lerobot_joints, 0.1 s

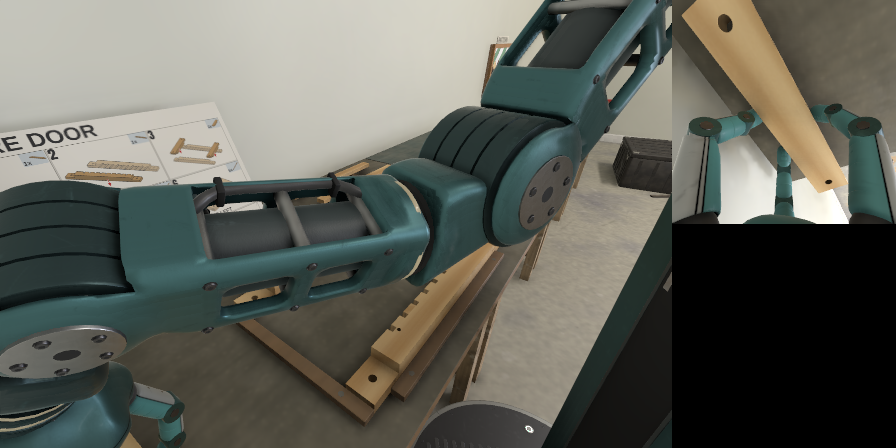R joints -38 36 63 -24 -66 -142, 541 306 41, 0 0 -100, -100 -6 0, 59, tips 0 -36 152, 38 22 153, -30 17 151. Torso joints 710. Base. Camera 337 394 357, 15 -86 -48, -99 -16 -2
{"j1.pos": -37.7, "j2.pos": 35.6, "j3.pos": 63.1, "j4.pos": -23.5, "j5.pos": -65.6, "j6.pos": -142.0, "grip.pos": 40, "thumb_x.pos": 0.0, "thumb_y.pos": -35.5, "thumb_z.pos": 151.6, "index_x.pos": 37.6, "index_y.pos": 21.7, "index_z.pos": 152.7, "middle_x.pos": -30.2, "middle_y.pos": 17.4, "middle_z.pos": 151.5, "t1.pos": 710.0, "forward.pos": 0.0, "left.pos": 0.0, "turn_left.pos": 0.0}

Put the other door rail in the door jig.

{"j1.pos": -35.0, "j2.pos": 28.5, "j3.pos": 79.0, "j4.pos": -20.7, "j5.pos": -73.4, "j6.pos": -147.4, "grip.pos": 30, "thumb_x.pos": 0.0, "thumb_y.pos": -30.7, "thumb_z.pos": 150.5, "index_x.pos": 22.4, "index_y.pos": 12.8, "index_z.pos": 148.8, "middle_x.pos": -23.0, "middle_y.pos": 13.5, "middle_z.pos": 149.5, "t1.pos": 710.0, "forward.pos": 0.2, "left.pos": 0.0, "turn_left.pos": 0.0}
